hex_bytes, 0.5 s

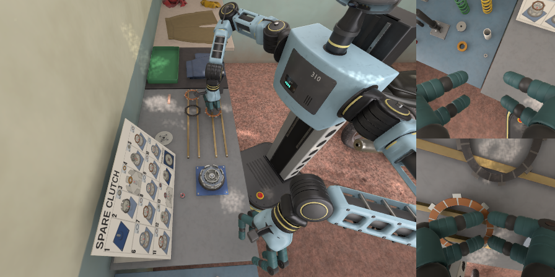R 42 730 718, 0 100 0, -32 0 95, 4, tips 19 -10 109, 19 10 109, -19 10 109, -19 -10 109. L 128 555 60, -36 89 -29, -43 12 90, 41, tips 19 28 113, 19 -28 113, -19 -28 113, -19 28 113. Base. Camera 1450, 3 81 58, 100 -4 0

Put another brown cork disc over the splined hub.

B2558D638827B9E74EFFF800800800800800800800800800800800800800800800800800800A2E800800800800800800800800800800800800800800800
